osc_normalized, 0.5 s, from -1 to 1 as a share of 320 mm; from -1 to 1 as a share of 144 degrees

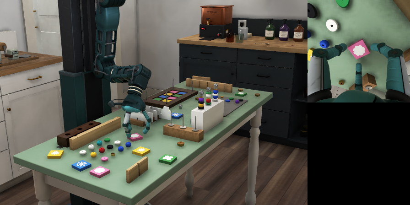R 290 -96 36, 0 0 -100, -18 98 0, 69, tips 0 -43 153, 37 21 153, -37 21 153. Base. Camera 1330 -1225 644, -61 74 -30, 77 63 -2

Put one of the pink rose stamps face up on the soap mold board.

[-0.001, 0.000, -0.039, 0.000, 0.001, 0.003, 0.07, 0.000, 0.000, 0.000, 0.000, 0.000, 0.000, 0.000, 0.000, 0.000, 0.000, 0.000, 0.000]
